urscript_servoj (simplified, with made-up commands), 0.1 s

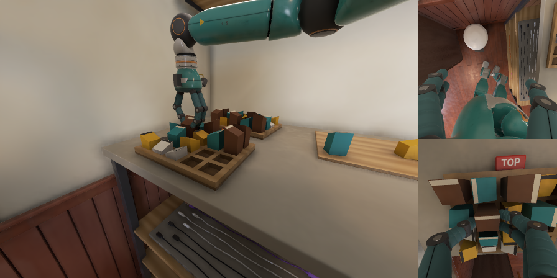R joints 105 53 -73 77 -88 89 18, 597 -173 881, 0 0 -100, -88 -48 0, 33, tips 0 -25 145, 12 25 147, -12 25 147. L joints 128 79 -61 135 -53 97 19, 299 165 1066, 1 0 -100, 32 -95 0, 126, tips 0 75 145, 12 -74 147, -12 -74 147. Torso joints 408. Base. Head -26 20. Camera 183 -41 978, 85 -41 -34, -44 -90 0
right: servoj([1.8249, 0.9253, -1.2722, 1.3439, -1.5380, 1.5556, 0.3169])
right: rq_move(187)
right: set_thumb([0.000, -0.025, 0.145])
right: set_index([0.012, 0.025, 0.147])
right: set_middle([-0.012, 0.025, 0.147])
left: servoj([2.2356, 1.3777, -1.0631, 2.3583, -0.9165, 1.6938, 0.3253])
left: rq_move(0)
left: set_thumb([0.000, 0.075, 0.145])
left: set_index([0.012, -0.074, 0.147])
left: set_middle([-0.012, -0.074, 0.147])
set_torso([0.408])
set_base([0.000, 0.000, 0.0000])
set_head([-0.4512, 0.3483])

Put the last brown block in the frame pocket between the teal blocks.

right: rq_move(218)
right: set_thumb([0.000, -0.023, 0.145])
right: set_index([0.012, 0.023, 0.146])
right: set_middle([-0.012, 0.023, 0.146])
set_base([0.000, 0.000, 0.0001])
